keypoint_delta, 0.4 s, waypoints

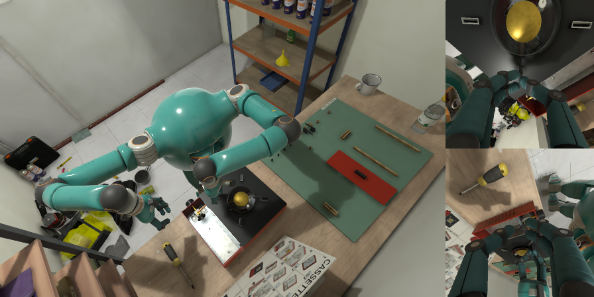R -305 771 241, 25 96 7, -33 2 95, 17, tips 0 -18 145, 12 17 147, -12 16 146. L -132 834 337, 1 100 7, -8 7 -99, 0, tips 0 7 145, 12 -7 146, -12 -7 146. Base. Camera 972, -11 83 54, 99 13 0

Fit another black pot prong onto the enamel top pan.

R500500500501499496498499504t500500500i500501500m500501500 L499504500502501499502501499t500486492i500511495m500511495 B500500500
